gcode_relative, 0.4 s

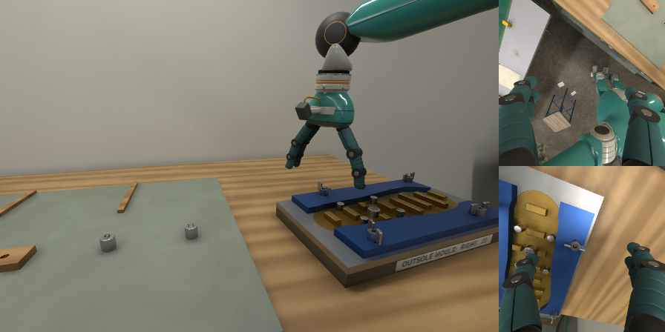R 384 -491 929, 3 -1 -100, 99 -10 3, 126, tips 0 -75 145, 12 74 146, -12 74 146. L 326 330 1318, 0 0 -100, 0 -100 0, 126, tips 0 75 145, 12 -74 147, -12 -74 147. Base. Head -46 16. Camera 172 -67 1066, 67 -69 -28, -72 -70 0

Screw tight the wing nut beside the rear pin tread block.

T1 G91 G1 X-7.6 Y0.5 Z-0.9 A0.2 B0.9 C-0.2 S126.1
